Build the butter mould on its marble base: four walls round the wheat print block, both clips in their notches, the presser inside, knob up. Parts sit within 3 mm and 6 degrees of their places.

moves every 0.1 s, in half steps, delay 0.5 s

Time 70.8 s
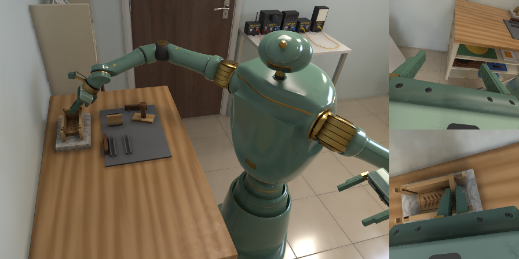C538 R381697524438576483475501597009e475643572 L618666387414548485483501599110e694683446

hold
hold
R502500500
hold
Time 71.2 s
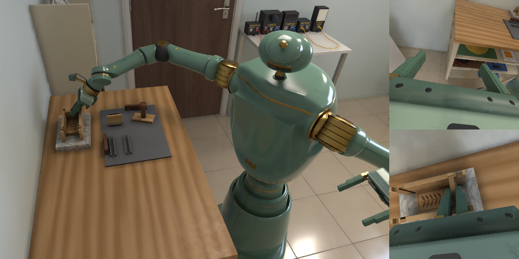C538 R381698524437576483475501597009e475644572 L618667387414548485483501599110e694683446

hold
hold
R500476500
R504452502
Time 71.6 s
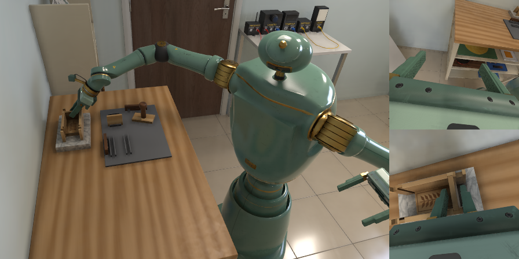C538 R381699524438577483475501597026e475644572 L618667387414548485483501599110e694683446

R526440503
R550442506500500500503
R574464507
R590490507500500500504
R596504506502498500500
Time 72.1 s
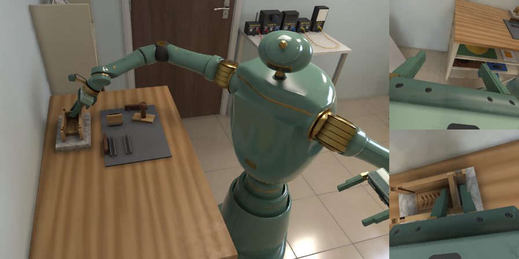C538 R381698524438577483475501597026e475644572 L618667387414548485483501599110e694683446

R598504506
R598504508
R598506508500498500504
R596506506e547536538
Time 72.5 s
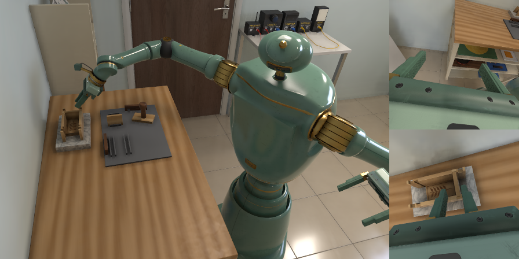C538 R391687525438576483475501597029e480643581 L618667387414548485483501599110e694683446

R588508507e541534530
R562516504e529524519
R534522501e514514507
R514522499
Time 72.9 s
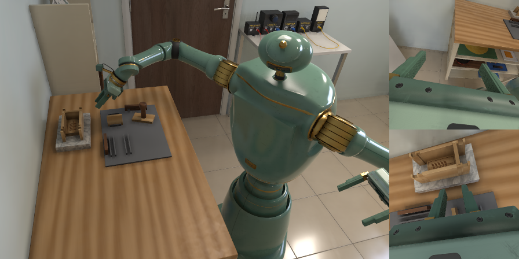C538 R411687526437576483474500597031e490650593 L618667387414548485483501599110e694683446

R504516502
hold
hold
hold
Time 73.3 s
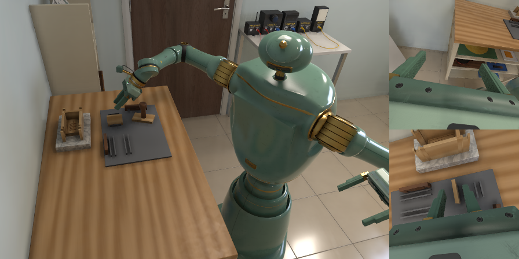C538 R429689528437576483473500596035e498656600 L618666387414548485483501599110e694683446

R490520496500498498500
R478540493
R474546493
R478540495
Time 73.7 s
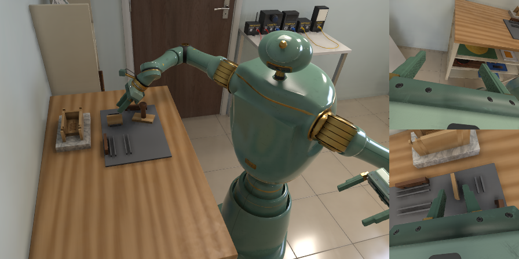C538 R431693528438576483473500596035e500657600 L618666387414548485483501599110e694683446

R486526497500500500500
R492514498
hold
R500502500
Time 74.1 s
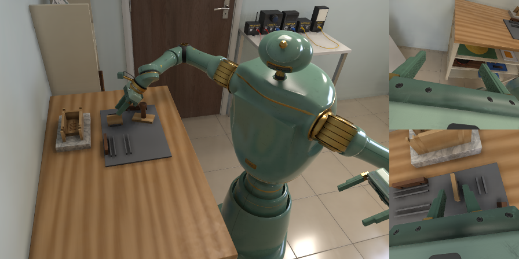C538 R428697527439577482472500596035e498656599 L618666387414548485483501599110e694683446

R502500500500500500465
hold
R500500500
hold
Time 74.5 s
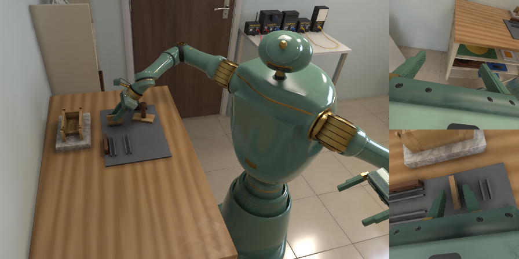C538 R425703526439577482472500596035e496655597 L618666387414548485483501599110e694683446

hold
hold
R500482500
R500464500
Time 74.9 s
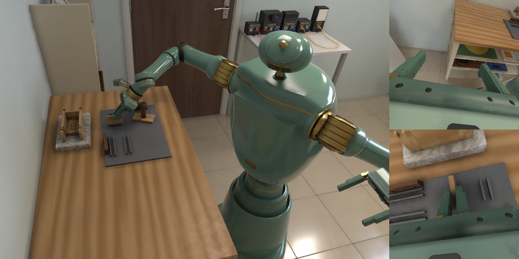C538 R425703526439577482472500596009e495655597 L618667387414548485483501599110e694683446

R500460502
R502466502
R500478500
R500486498
R500492500
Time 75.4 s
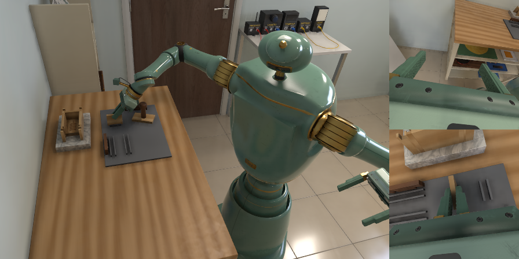C538 R425701526439577482472500596009e495655597 L618667387414548485483501599110e694683446

R500496500
hold
hold
R496480496
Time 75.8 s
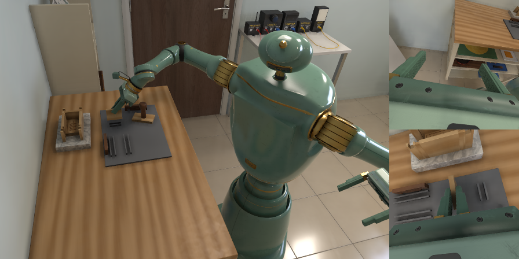C538 R425695526439577482472500596009e496654598 L618666387414548485483501599110e694683446

R486460491498500498500
R463456475496500496500
R440460458494502494500
R428464449492502494500
R426464447490502494500
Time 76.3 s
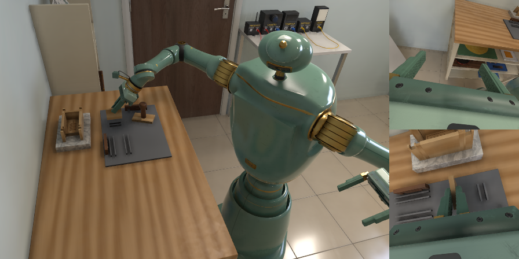C538 R425694526439577482472500596009e496654598 L618667387414548485483501599110e694683446

R426462447490502494500
R428462447490502494500
R428464449490502496500
R428468451490502496500e463470423
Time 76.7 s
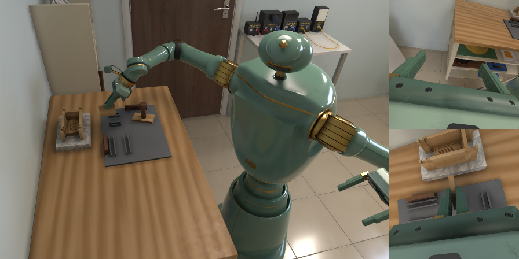C538 R417686521441578480473504596009e489649592 L618666387414548485483501599110e694683446

R438490458492502496500e471480431
R455516468494502498500e480496449
R475532485496500500500
R492532496
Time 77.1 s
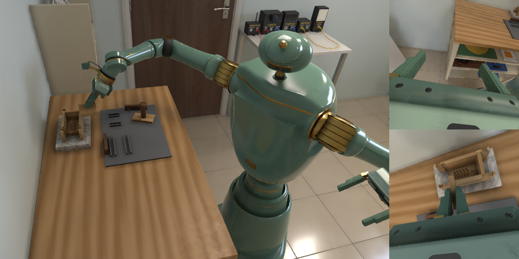C538 R401678509445580476475512596009e478640577 L618667387414548485483501599110e694683446

R500524502
R502516502
hold
hold
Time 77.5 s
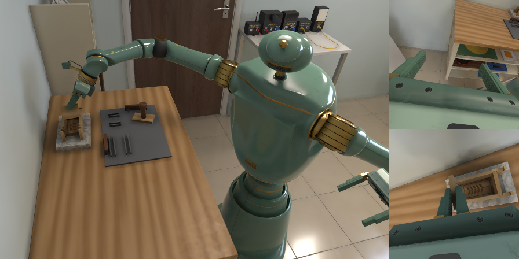C538 R388676500447580472477519595009e472636563 L618667387414548485483501599110e694683446

hold
R500508502
R500514502498500500500
R500514500
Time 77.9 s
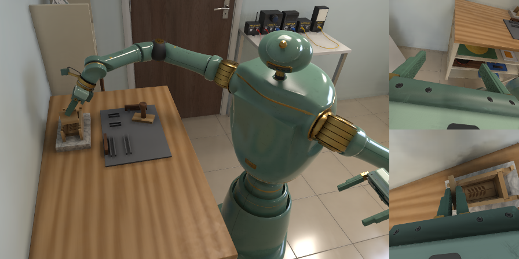C538 R387682499447579471476519595009e471638562 L618666387414548485483501599110e694683446

R500510500
R500506498
R498502500500500502500
R500502500498500508500
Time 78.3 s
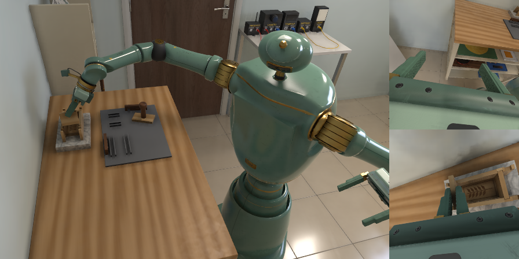C538 R387683500447579471476519595009e471638562 L618667387414548485483501599110e694683446

R502504502496500512500
R504504504
R502502506500500502500
R502502500510500504500
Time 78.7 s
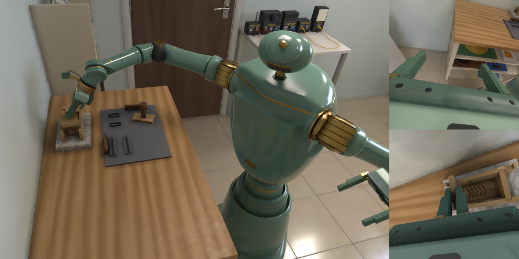C538 R387685499447579470476520595009e471640563 L618666387414548485483501599110e694683446

R502504496522500505500
R502506494526500507500
R502506494522500507500
R502504496512500504500
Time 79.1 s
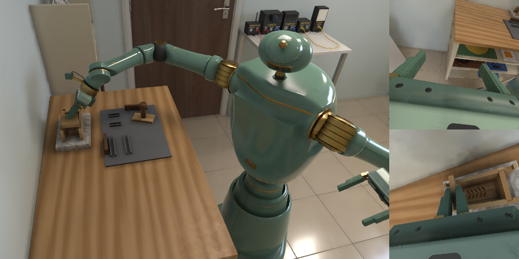C538 R387686500442575469475520595009e472641565 L618666387414548485483501599110e694683446

R502500500504500502500
hold
hold
R500514500
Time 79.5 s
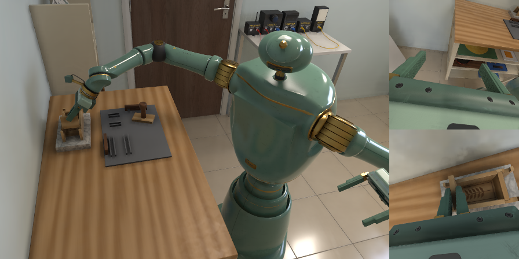C538 R388687498439577481475503597009e471639561 L618667387414548485483501599110e694683446

R500528500
R500534500
R500534500
R500530500
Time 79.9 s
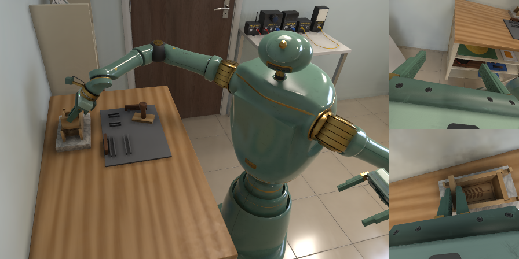C538 R388688498438577483475501597009e471639561 L618667387414548485483501599110e694683446

R500524500
R502518500
R502514500
R500508500
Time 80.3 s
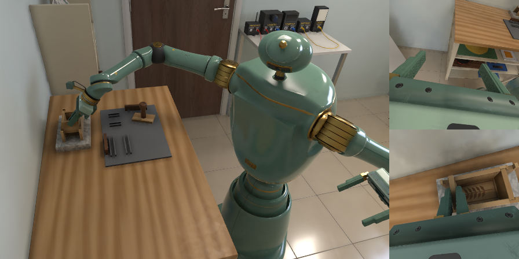C538 R388693498438576483475501597009e470641560 L618667387414548485483501599110e694683446

hold
hold
R500504502500500500517
hold
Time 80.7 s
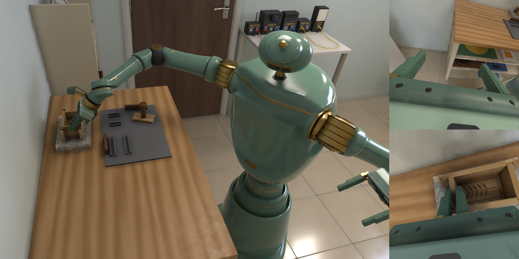C538 R388698498438577483475501597009e470643560 L618667387414548485483501599110e694683446

hold
hold
hold
hold
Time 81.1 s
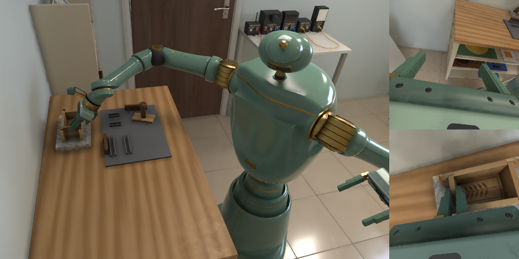C538 R388699498438577483475501597009e470643559 L618667387414548485483501599110e694683446

R500474500
R504446504e504476508
R521432519e513468530
R539434539500502498503e522480553
R558460560500504498500e531498575
R569490571502504498503
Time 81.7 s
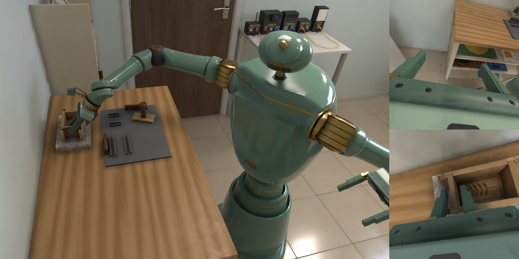C538 R388699498438577483475501597026e470643560 L618667387414548485483501599110e694683446

R575504575
R575508575502502498500
R575508575500504498500
R577508577500504498504
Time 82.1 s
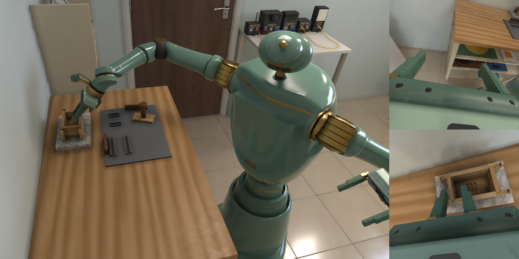C538 R394686504438577483475501597029e473638566 L618667387414548485483501599110e694683446

R577508577502504498500
R575508577502504498500e576558557
R577508577502504498500
R577508575500504496504
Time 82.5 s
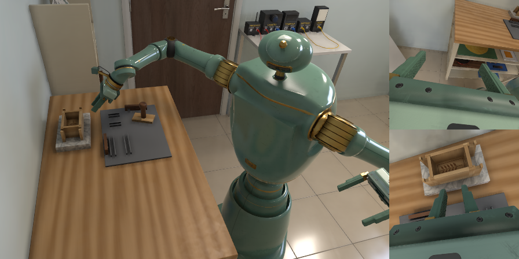C538 R409686519438577485477501597030e483644585 L618667387414548485483501599110e694683446

R577510577502504496500
R575510575e601544534
R571518571502504498500e601544524
R560526562
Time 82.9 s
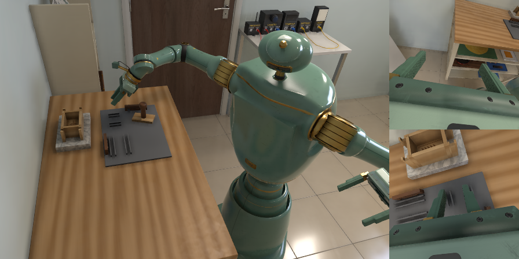C538 R428688538438578487480501598034e503659602 L618666387414548485483501599110e694683446

R538538541
R515542517
R504534504
R500520502
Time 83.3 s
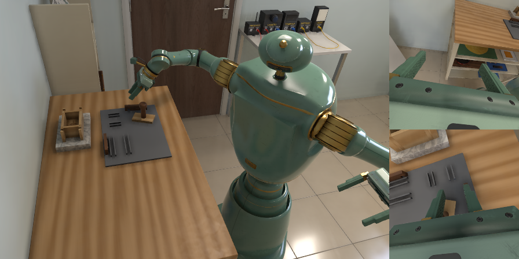C538 R442690551439578488482500598038e519666609 L618666387414548485483501599110e694683446

hold
hold
hold
R492514498
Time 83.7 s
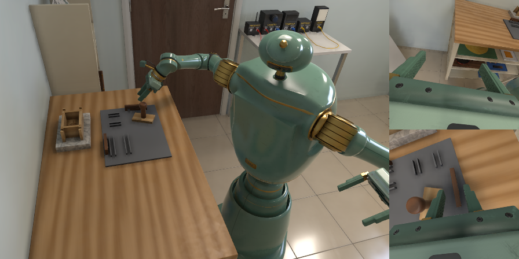C538 R449698558439579489483500599038e534672611 L618667387414548485483501599110e694683446

R484528497
R484530497e488496498
R488524496e492492502
R492516498e492492500
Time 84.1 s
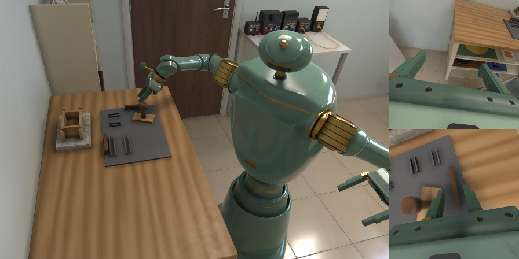C538 R449699559439579490483500599038e535672611 L618666387414548485483501599110e694683446

R494510500
hold
hold
R500498500500500498462
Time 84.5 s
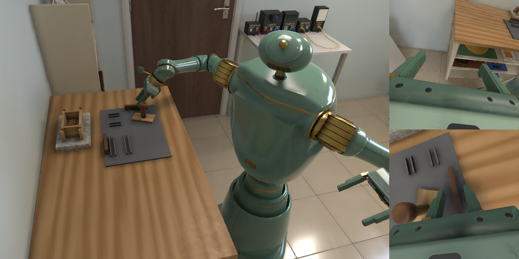C538 R446705558440579490483500599038e533672611 L618667387414548485483501599110e694683446

hold
R500500500500500500500
hold
hold
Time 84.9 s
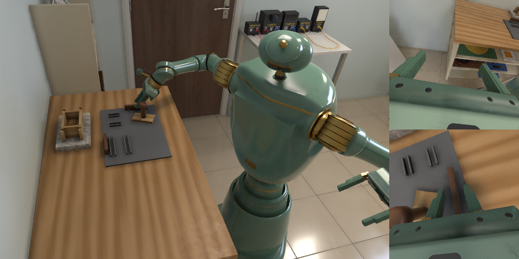C538 R445706558439579490483500599038e532671611 L618666387414548485483501599110e694683446

hold
hold
R502484500
R502470500
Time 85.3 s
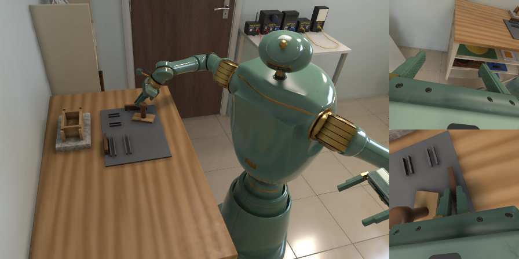C538 R444706558440579490483500599011e532671611 L618667387414548485483501599110e694683446

R500468500
R500474500
R500482500
R500488500
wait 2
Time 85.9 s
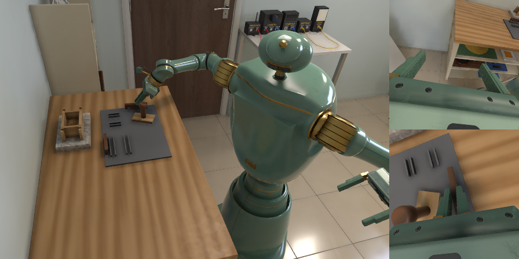C538 R445703558440579490483500599011e531670611 L618666387414548485483501599110e694683446

hold
R490484488498500500500
R475468473e454490492
R454466450496498498500e421480483
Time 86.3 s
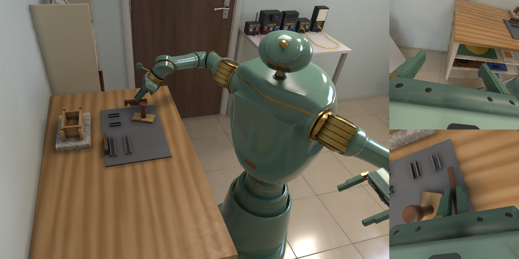C538 R445699558440579490483500599011e530668611 L618666387414548485483501599110e694683446

R437472428496498498500e399472472
R431474419496496498500
R429472419494496498500
R431474421492496498500
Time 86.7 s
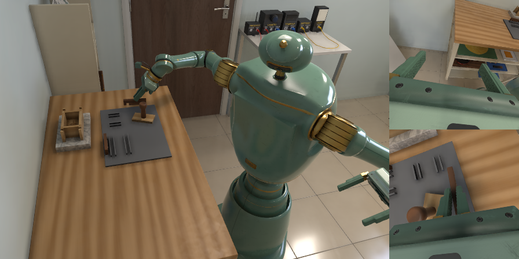C538 R443697556440579489483501599011e529668611 L618666387414548485483501599110e694683446

R429472419494498498500
R429472417494498498500
R431474419494498500500
R429474421492496500500
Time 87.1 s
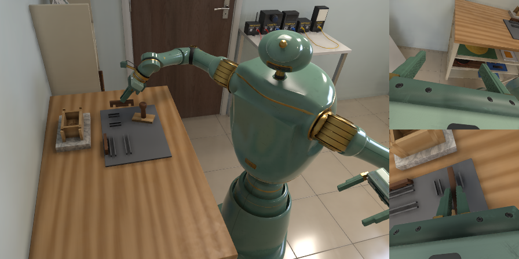C538 R430691541442580485481504598011e509662605 L618666387414548485483501599110e694683446

R429472419492496498500
R429474419494496498500e449454416 Le500500498
R429474419494498500500e453458410
R433482424494498500500
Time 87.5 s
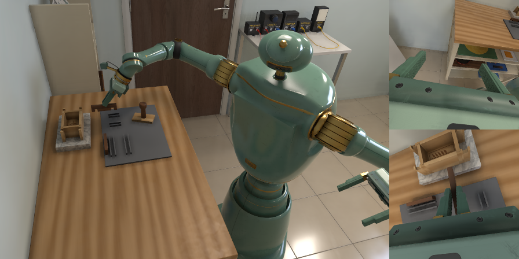C538 R415685523444581481480509598011e490649593 L618667387414548485483501599110e694683446

R441498434494498500500
R462520459496498500500
R485536485
R496532500
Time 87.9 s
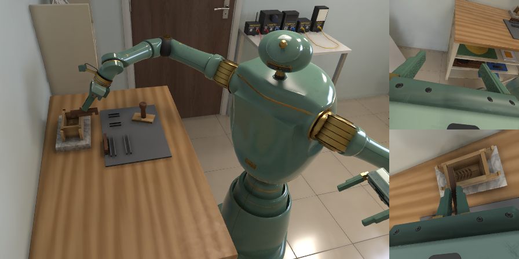C538 R397679504446580475477514596011e475637571 L618667387414548485483501599110e694683446

R500520502
R500508502
hold
hold
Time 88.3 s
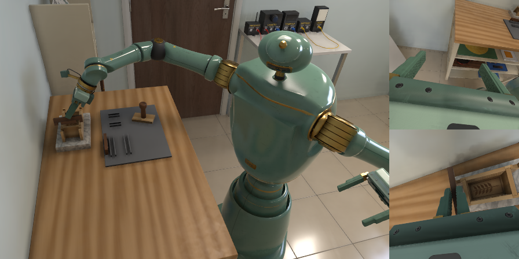C538 R389682494447580473476517596011e471636559 L618667387414548485483501599110e694683446

hold
hold
R502506502498500500500
R504514502
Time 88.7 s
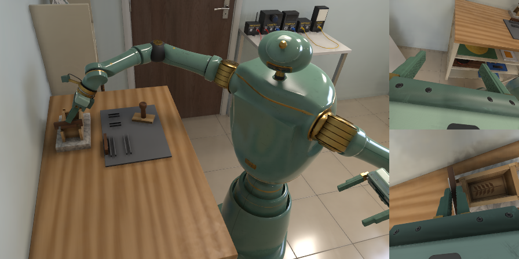C538 R389685494447580473476517596011e470638559 L618667387414548485483501599110e694683446

R502516502
R502514500
R506510502
R510506502
R510506504500500500500
R508504504500500502500
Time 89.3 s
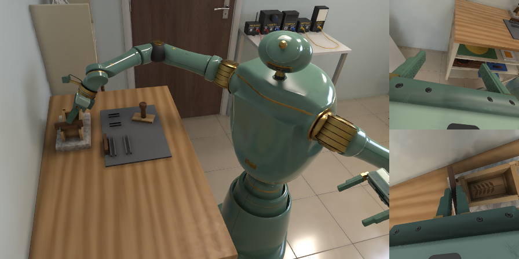C538 R389687494447580472476518596011e470639560 L618667387414548485483501599110e694683446

R506500502498500504500
R506500502498500504500
R502500500
R498502498
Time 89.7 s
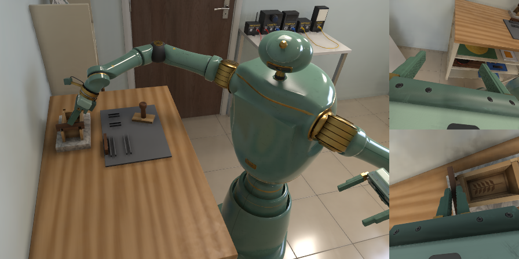C538 R390689495446580472476518595011e471639561 L618667387414548485483501599110e694683446

R496500498500500500500
R494500498
hold
hold
